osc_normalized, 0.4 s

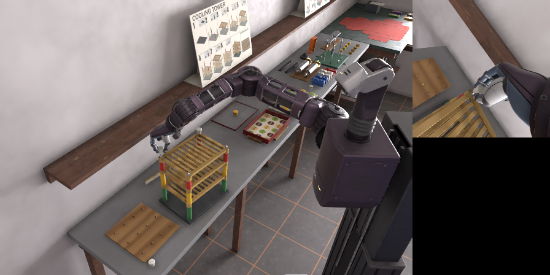R 628 -194 272, 0 0 -100, 97 -24 0, 10, tips 12 27 104, 20 50 105, 5 50 105, -8 36 47, -18 35 43. Base. Camera 431 783 1090, 3 -79 -61, -100 -4 1

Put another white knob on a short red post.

[0.005, 0.000, -0.017, 0.000, 0.000, 0.000, 1.00, 0.000, 0.000, 0.000, 0.000, 0.000, 0.000, 0.000, 0.000, 0.000, 0.000, 0.000, 0.000, 0.000, 0.000, 0.000, 0.000, 0.000, 0.000]
